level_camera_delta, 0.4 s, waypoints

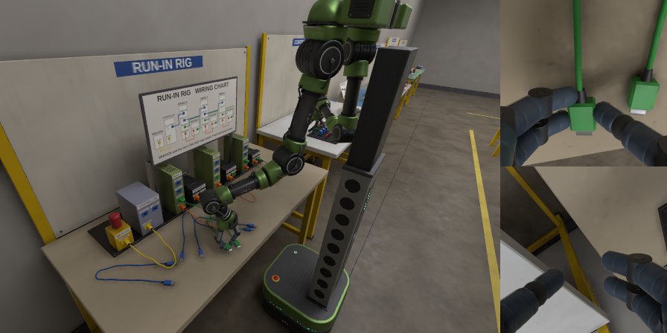R 421 599 1575, -37 91 18, -85 -26 -46, 30, tips 0 -24 146, 12 23 146, -12 23 147. L -59 807 735, 0 99 -13, 88 6 48, 14, tips 0 16 144, 12 -13 146, -12 -17 147. Base. Camera 843, 2 50 87, 100 -5 0

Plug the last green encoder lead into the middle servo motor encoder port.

R500500500500500500501t500501500i500500500m500499500 L499474442496500509486t500491498i500506498m500509497 B500500500
